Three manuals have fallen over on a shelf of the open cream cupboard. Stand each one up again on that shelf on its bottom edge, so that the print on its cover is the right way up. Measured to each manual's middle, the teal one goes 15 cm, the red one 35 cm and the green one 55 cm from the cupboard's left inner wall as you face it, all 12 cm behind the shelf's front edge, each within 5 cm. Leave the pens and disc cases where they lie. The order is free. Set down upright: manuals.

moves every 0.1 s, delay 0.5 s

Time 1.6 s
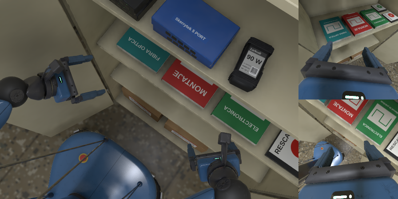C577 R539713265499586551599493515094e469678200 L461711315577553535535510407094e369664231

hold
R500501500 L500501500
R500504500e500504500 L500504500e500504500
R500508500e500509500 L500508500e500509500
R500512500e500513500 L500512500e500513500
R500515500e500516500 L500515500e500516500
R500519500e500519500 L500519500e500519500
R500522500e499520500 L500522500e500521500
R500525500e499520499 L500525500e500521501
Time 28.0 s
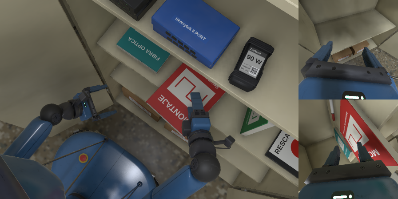C577 R533733299495547588497588453054e490758212 L461788315577553535535510407094e369742231

R502499479511493501500
R501500490
R500500497501498500500
R500500500500499500500
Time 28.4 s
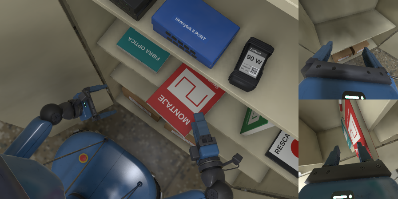C577 R534733285480523595500597476054e481758207 L461789315577553535535510407094e369742231

hold
R500501501
R500507500501500500500
R500515500502499500500
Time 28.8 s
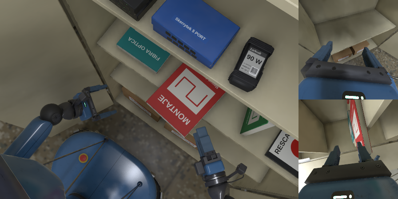C577 R535732278472510596501599490054e479758208 L461789315577553535535510407094e369742231

R500525500504499501500
R499532502506498501500
R495530510505499500500
R489522518503499500500
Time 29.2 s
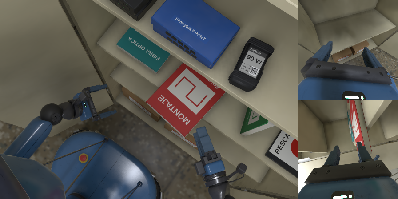C577 R535733278472510595501600490054e480758208 L461789315577553535535510407094e369742231

R484512525502499500500
R483504528501500500460
R486500523500500500460
R490499515500500500460
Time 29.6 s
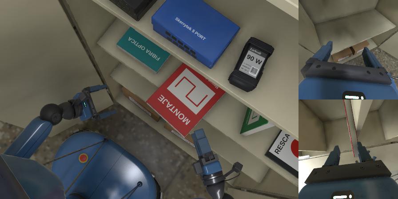C577 R535744279469503595500600497054e477757207 L461789315577553535535510407094e369742231

R495499507
R499499502500500500461
hold
hold
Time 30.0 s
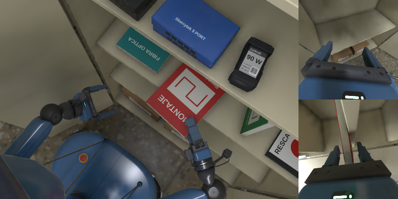C577 R529749290468500595500600500054e474757204 L461789315577553535535510407094e369742231

hold
hold
R500497500500501500500
R500491501499502501500
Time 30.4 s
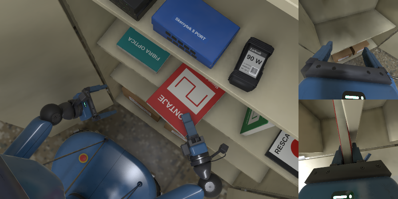C577 R527749292468500595500600500026e473757203 L461789315577553535535510407094e369742231

R499480503497505503500
R498470505496507505500
R498464509494510508500
R500461513493512511500
R503463518494513512500
R506467522495513512500
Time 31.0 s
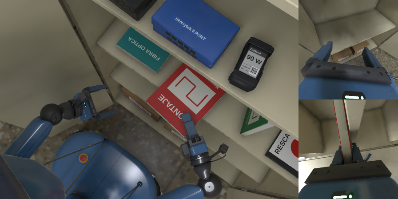C577 R527747293470502595499600498026e473757202 L461789315577553535535510407094e369742231

R509470526495513512500
R512472529496513512500
R514473531496514513500
R515473533497514514500
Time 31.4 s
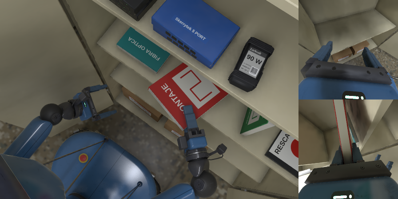C577 R527734297484511598485598486026e472756200 L461789315577553535535510407094e369742231

R515473532497516516500
R512475528498517517500
R508476523499518516500
R505479518500518516500
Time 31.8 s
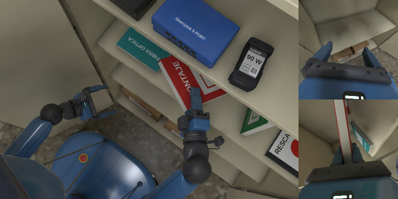C577 R531721308502521598464591481026e484758206 L461789315577553535535510407094e369742231

R503481513501519517500
R502483510503519517500
R500486506504519516500
R498489503504519516500
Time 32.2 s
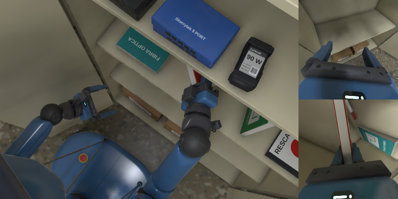C577 R537710321520531593438578487026e498756226 L461789315577553535535510407094e369742231

R495491499505519515500
R494493495507520514500
R493495492508520514500
R491497490509520514500
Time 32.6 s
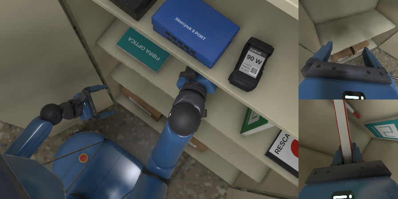C577 R539703328537539584419558508026e502750244 L461789315577553535535510407094e369742231

R490499487510520513500
R490501486510519511500
R491503488509517509500
R494504491508514507500
